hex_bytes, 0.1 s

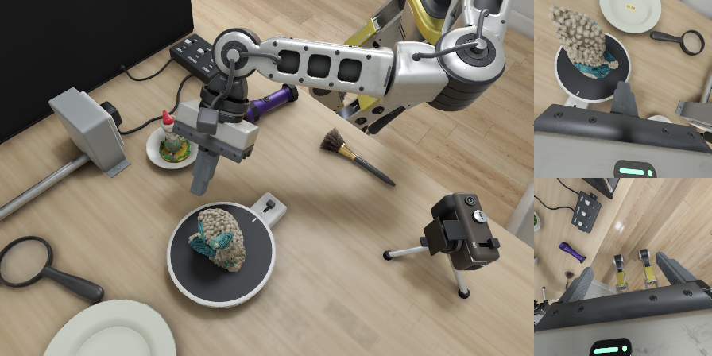R -5 258 817, 0 100 0, -6 0 100, 110. L -66 490 272, -26 81 -53, -89 0 45, 0. Camera 604, 7 86 51, 100 -8 0

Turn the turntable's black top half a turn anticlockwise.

80080080080080080000080F7F1756800800800A2E
